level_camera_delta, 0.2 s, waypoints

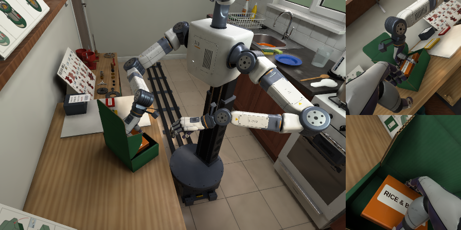R -167 729 673, 0 100 0, -71 1 -70, 96, tips 15 -17 120, 21 107 124, 4 104 126, -13 104 122, -28 107 100. L 62 668 670, -41 91 2, 91 41 -6, 42, tips 15 -18 124, 21 -75 125, 4 -76 125, -13 -76 122, -28 -77 110. Base. Camera 1654, 3 64 77, 100 -5 0

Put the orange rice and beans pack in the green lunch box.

R499541500500500500497t498512503i499486504m500492500r501495501 L500500500500500500501t500500500i500500500m500500500r500501500l500499500 B500500500
